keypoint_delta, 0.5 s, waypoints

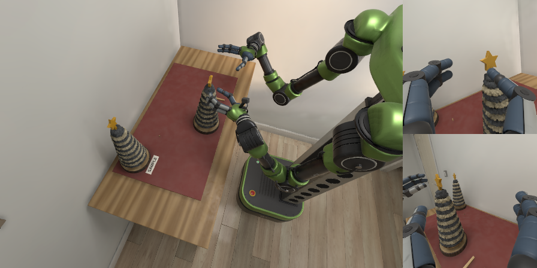R 152 641 807, -88 -8 -47, -47 0 88, 126, tips 0 -84 140, 12 82 141, -12 83 141. L 75 607 543, -75 -21 63, 56 31 77, 60, tips 0 39 145, 12 -38 147, -12 -38 146. Base. Camera 1771, 3 86 50, 100 -3 0

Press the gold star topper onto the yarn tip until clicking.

R500500500t500500500i500500500m500500500 L481499433526498512517500530t500500500i500500500m500500500 B500500500
